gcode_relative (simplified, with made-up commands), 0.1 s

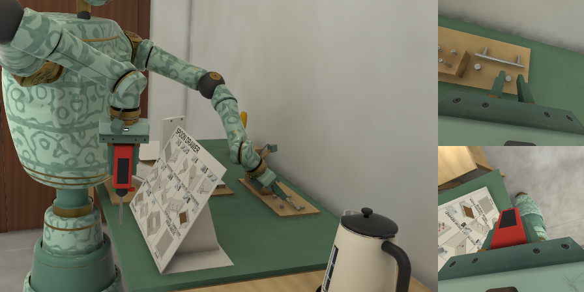R 328 -272 251, -5 5 -100, -85 -53 2, 42. L 622 235 61, 54 45 -71, 64 -77 0, 26. Base. Camera 868 -1243 644, -29 92 -28, 95 32 7

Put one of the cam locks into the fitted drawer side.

T1 G91 G1 X0.0 Y0.0 Z0.0 A0.0 B0.0 C0.0 S31.9
T2 G91 G1 X1.4 Y2.1 Z-7.0 A0.1 B-0.2 C0.0 S25.8
